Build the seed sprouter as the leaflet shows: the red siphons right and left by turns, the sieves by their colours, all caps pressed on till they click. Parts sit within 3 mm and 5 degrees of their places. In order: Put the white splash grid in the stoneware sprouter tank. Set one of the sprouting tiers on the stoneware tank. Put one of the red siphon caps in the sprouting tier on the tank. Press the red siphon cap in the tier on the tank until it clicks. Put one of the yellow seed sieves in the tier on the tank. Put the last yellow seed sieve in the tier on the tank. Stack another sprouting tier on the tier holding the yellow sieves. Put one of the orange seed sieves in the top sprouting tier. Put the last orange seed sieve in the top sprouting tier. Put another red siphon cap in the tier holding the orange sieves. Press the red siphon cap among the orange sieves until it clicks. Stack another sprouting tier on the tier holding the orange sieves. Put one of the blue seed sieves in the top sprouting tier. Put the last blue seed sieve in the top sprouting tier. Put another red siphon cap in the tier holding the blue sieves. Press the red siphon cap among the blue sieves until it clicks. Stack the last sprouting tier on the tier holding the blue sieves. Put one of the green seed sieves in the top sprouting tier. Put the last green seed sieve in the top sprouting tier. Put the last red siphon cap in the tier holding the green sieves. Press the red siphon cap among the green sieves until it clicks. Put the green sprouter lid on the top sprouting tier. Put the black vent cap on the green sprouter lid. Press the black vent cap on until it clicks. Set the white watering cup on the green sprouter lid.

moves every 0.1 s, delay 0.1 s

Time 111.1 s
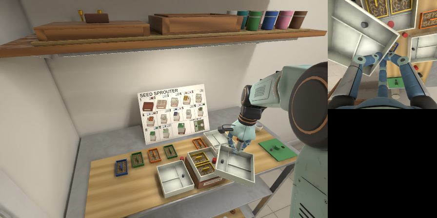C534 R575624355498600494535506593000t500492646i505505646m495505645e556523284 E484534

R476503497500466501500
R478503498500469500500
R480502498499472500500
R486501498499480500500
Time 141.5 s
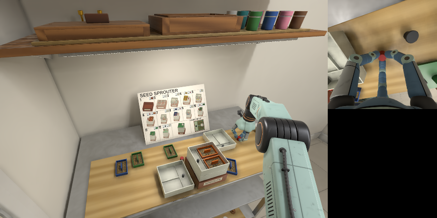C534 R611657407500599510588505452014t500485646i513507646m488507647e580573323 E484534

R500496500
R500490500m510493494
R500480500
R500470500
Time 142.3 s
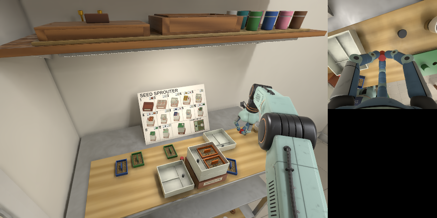C534 R611642407500599510588505452014t500485646i513507646m487507647e579568321 E484534

R500499500
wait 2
B500502500
B499509500
B499517500
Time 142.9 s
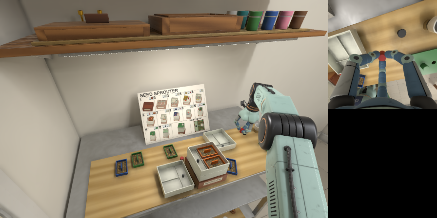C534 R611641407500600510588505452014t500485646i513507646m487507647e579568321 E484534

B498523500
B498522500
B499514500
hold
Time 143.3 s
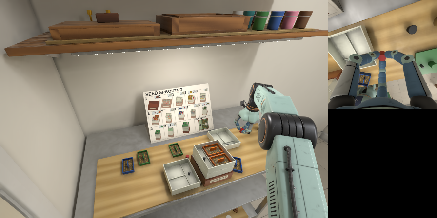C534 R611641407500599510588504452014t500485646i513507646m487507647e580567321 E484534

hold
hold
hold
hold
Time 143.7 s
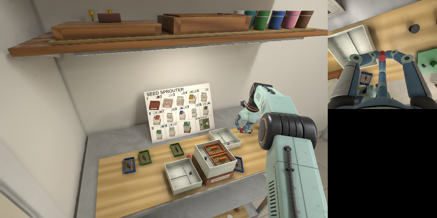C534 R611641407500600510588505452014t500485646i513507646m487507647e579568321 E484534

hold
R496498496500496500500
R489495491500491500500
R479489484500483500500
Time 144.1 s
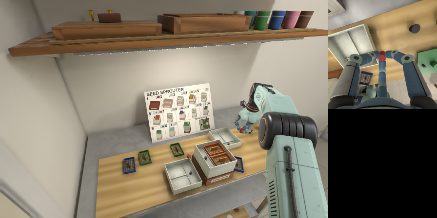C534 R610641406500600510589505454014t500485646i513507646m487507647e578566320 E484534

R471485476500475500500
R464481471500470500500
R460480468499467500500
R460480467499466500500
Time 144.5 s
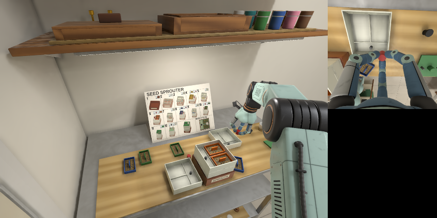C534 R599635397497599510599504486014t500485646i513507646m487507647e571550312 E484534

R461480468499467501500
R460479468499466501500
R459480468499466501500
R460483468499466500500
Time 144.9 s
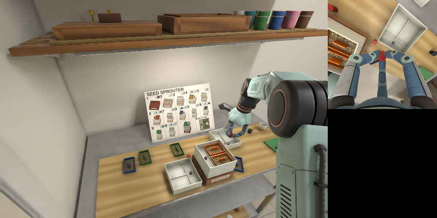C534 R581626383493599508593504537014t500485646i513507646m487507647e562534300 E484534

R460486468498466500500
R459490468498466500500
R460495469499466501500
R462501470499468501500
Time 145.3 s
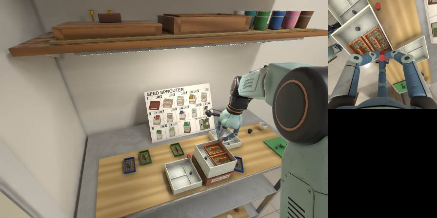C534 R563620369491600502563504577014t500485646i513507646m487507647e554525288 E484534

R467505474499472500500
R477506482499480500500t500509495i490494494
R486505489499488501500
R493503495
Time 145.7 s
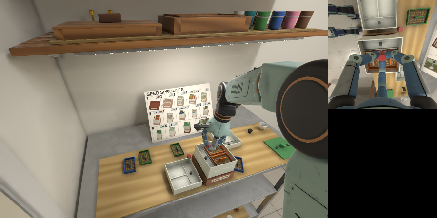C534 R550621357491600498527504596014t500485646i513507646m487507647e549521281 E484534

R498501499500499500500
hold
hold
hold
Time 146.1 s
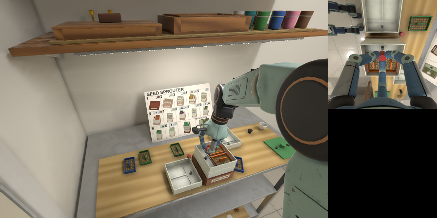C534 R548622356490599497522505597014t500485646i513507646m487507647e549521280 E484534

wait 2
R499506500501500499500
R499513500
R499518501501500499500
R499519501t500508496i491494495
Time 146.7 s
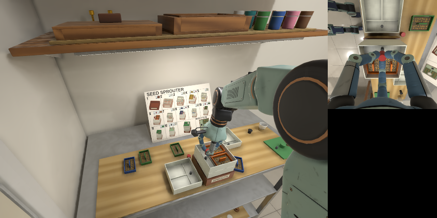C534 R547626356491600498522504597014t500485646i513507646m487507647e549521281 E484534

R500517500
R500511500t500506498i493495497m508495496
R500505500t500502499i497499499m503498499
Rt500499500i501501500m499501500
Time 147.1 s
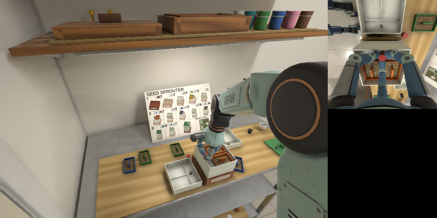C534 R547632356492600499523503597014t500484646i514507646m487507647e549523284 E484534

Rt500499500m498501500
hold
hold
Rt500497500i503502500m498501500
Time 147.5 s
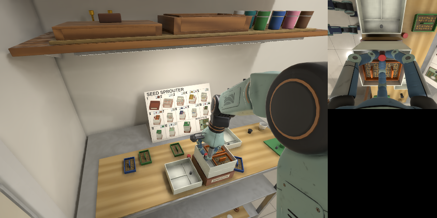C534 R547632356492600499523503597018t500483646i515508646m485508647e549523284 E484534

hold
R500498500
Rt500500499i502501500
R500498500m498501500
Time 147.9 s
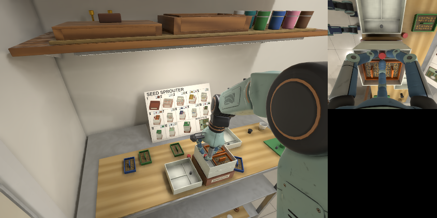C534 R547632356492600499523503597023t500480646i517510646m484509647e549523284 E484534

Rt500499500
hold
hold
R500497500500500499500
R499494499500500498500
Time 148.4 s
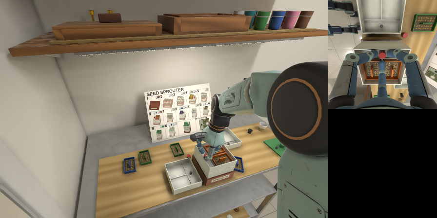C534 R547631356492600499523503597025t500480646i518510646m482510647e549523284 E484534

R498493499501500497500
R499494500501500497500t500504500i496498500m505497499
R499496500501500496500
R499499500501500495500m505497500
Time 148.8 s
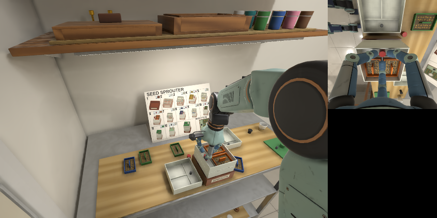C534 R547629356495600500523501597024t500480646i517510646m483510647e548522282 E484534

Rt500504500i496498500m504498500
Ri496498500m504498500
Rt500504500i496498500m504498500
Rt500504500i496497500m504498500
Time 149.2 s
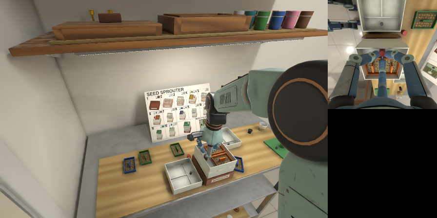C534 R547629356500600501523500597012t500485646i512507647m488507647e547521281 E484534

R500505500t500504500i496497500m504498500
R500509500t500504500i496497500m504497500
R500512500t500504501i496498500m504497500
R500514500t500504501m504498500
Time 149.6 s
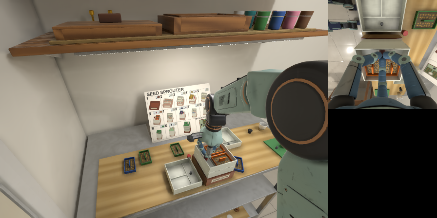C534 R547631356500600500523500597002t500490646i508504647m493504647e547522282 E484534

R500518499t500505500i500501500
R500521499t500504498i495499498m504499498
R500522500t500506496i492496495m508496495
R500522500498500500500i491496496
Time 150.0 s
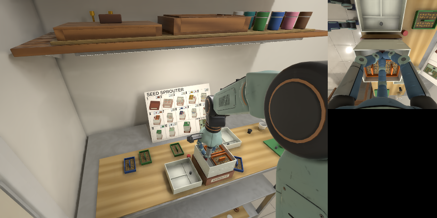C534 R547631357500600502523498597001t500491648i509504646m494503646e547522283 E484534

hold
hold
R501515499
R501508499t500506498m506497498
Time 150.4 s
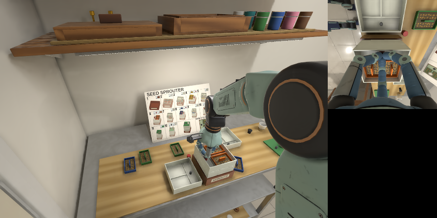C534 R547631357500600502523499597000t500491646i508504645m495502645e547522284 E484534

R501496499t500501499i496498499m502500499
R499484500499499499500t500494499i504503500m493504500
R490473503499495499500t500488500i511506501m488507501
R479473505498490500500t500489501i511506501m489507501
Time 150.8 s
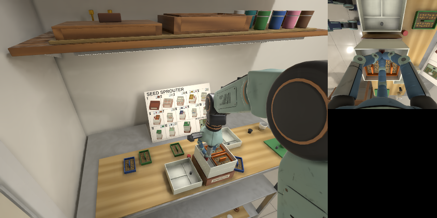C534 R547628356500600500522500598001t500490646i508504646m493503646e547521281 E484534

R465486509498484500500t500493501m492505501
R456504512497479500500
R456520512497479500500
R461532511497481500500
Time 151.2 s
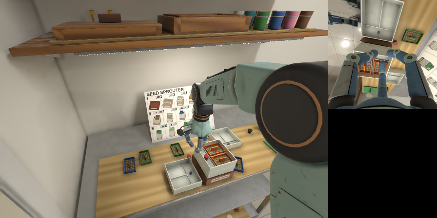C534 R533622360501600497499503600025t500479647i518510647m482510646e543523284 E484534

R468536508498484500500
R476533506499488501500
R484524504499492501500
R491516503499496501500
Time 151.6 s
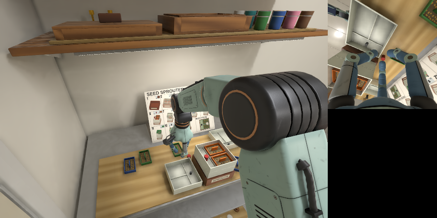C534 R519636363502600494475507597026t500479647i518510647m482510646e537531294 E484534

R496508501
hold
R500500500501500500500
R500500500
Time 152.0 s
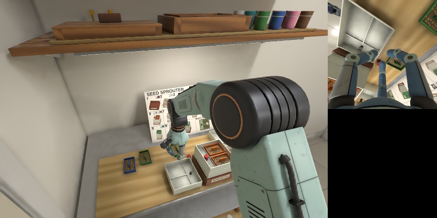C534 R516641364502600493472507596026t500479647i518510647m482510646e535533297 E484534

hold
hold
hold
R500505500
R500511500499499500500
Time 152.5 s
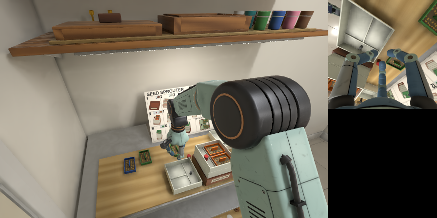C534 R516641364502600494472507596026t500479647i518510647m482510646e535533297 E484534

R501518500
R501523500
R500523500
R500518500
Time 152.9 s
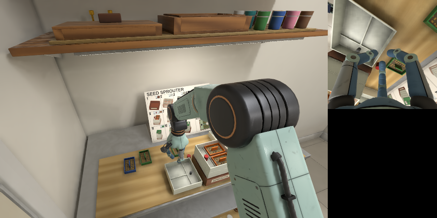C534 R516648364502600493471508595026t500479647i518510647m482510646e535536300 E484534

R500512500
R500509500
R500505500
hold
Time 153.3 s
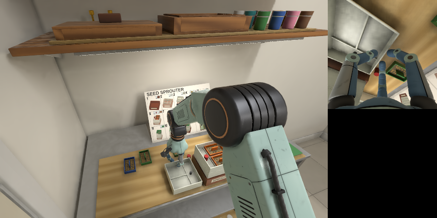C534 R516654364502600493471508595026t500479647i518510647m482510646e534538302 E484534

hold
Rt500506500i495498500m504498500
hold
Rt500506500i495497500m504498500
Rt500506500i495497500m504498500
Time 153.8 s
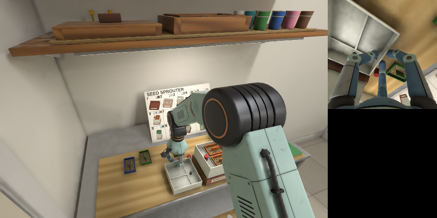C534 R516655364502600493471508595019t500483647i515509647m484509647e534538303 E484534

Rt500506500i495497500m504498500
Rt500506500i495497500m504497500
Rt500501500i495497500m504497500
Ri495496499m504497500
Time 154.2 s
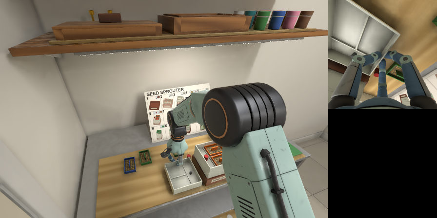C534 R516654364502600493471508595008t500489647i510506647m488507647e534538303 E484534

Ri494496499m500500499
Rt500514493i486491491m513492492
Rt500525485i474484477m526485479
Rt500533477i467479464m533481468
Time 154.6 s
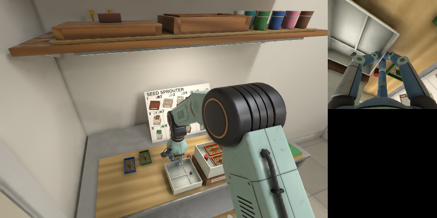C534 R516654364502600493471508595002t500489647i505504647m492505646e534538303 E484534

Rt500531478i468480466
Rm531481470
R500498500
R500494500
R500489500
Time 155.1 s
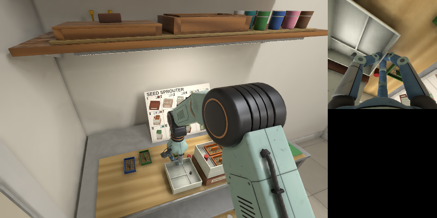C534 R516654364502600493471507595000t500492646i504505646m494505644e534538302 E484534

R500485500
R500479500
R500471500
R500472500
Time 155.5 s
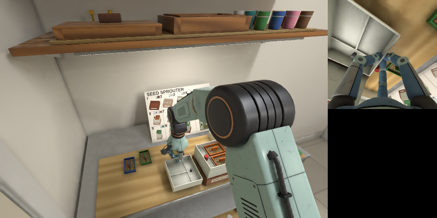C534 R516648364502600493471507595000t500492646i504505646m494505644e535536300 E484534

R500479500
R500489500
hold
hold
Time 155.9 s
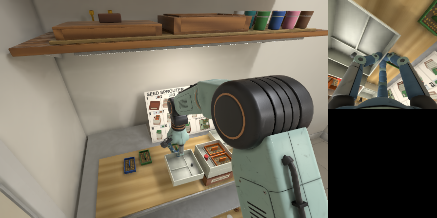C534 R516639364502600493471507595000t500492646i504505646m494505644e536532296 E484534

hold
R500494500
R500487500
R501475500
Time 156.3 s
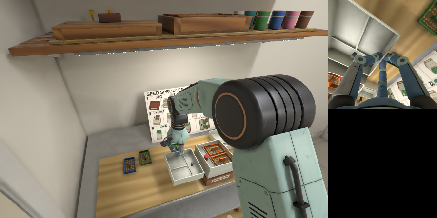C534 R516637364502600493471507595000t500492646i504505646m494505644e536532296 E484534

R503464500
R507456500
R512453500
R525462500
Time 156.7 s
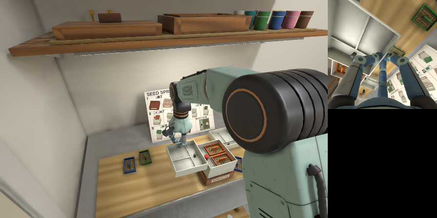C534 R519621364502600493471507595000t500492646i504505646m494505644e538528291 E484534

R539475500
R547490500
R551499500499499499500
R552506501
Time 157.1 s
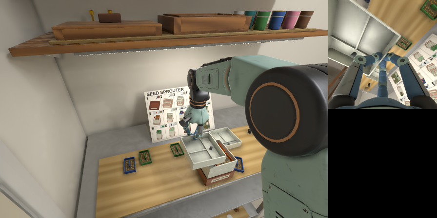C534 R536612364502600493470507595000t500492646i504505646m494505644e543524286 E484534

R549508501
R545509500
R540508500500499499500
R527505500
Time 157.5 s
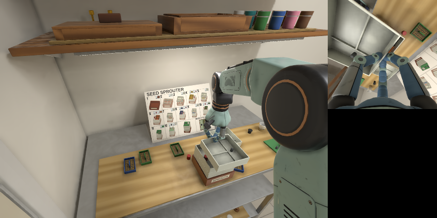C534 R554616364502600493470507595000t500492646i504505646m494505644e549524287 E484534

R517503500
R508501500
hold
hold
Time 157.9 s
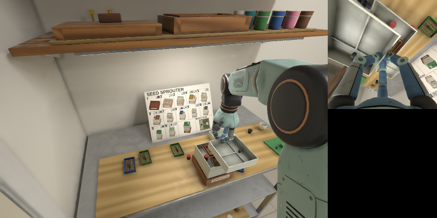C534 R563617364502600493469507595000t500492646i504505646m494505644e552525287 E484534

hold
hold
hold
hold
R495500503499500500500
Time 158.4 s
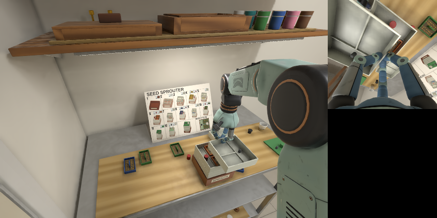C534 R563617364503600493469507595000t500492646i504505646m494505644e552525287 E484534

R490502508
R483503515498499501500
R479505519497499502500
R479507519497499502500
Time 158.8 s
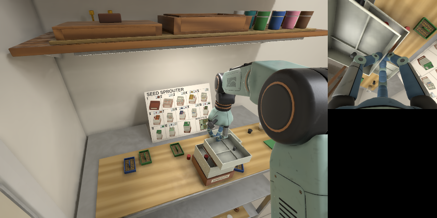C534 R558618369502600491468509594000t500492646i504505646m494505644e551527291 E484534

R483509515497499501500
R490509508498499501500
R497509503
R500507500
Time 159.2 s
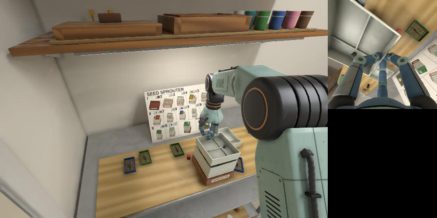C534 R551622374500599488467511594000t500492646i504505646m494505644e549533299 E484534

R501505500
R501503501
R501501502
R502500503
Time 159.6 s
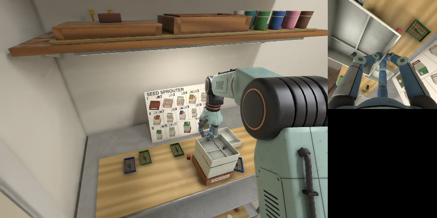C534 R552624374500599488467511594000t500492646i504505646m494505644e549533300 E484534

R502500503
R501501501501500499500
R500502499502500498500
R499502498503500498500
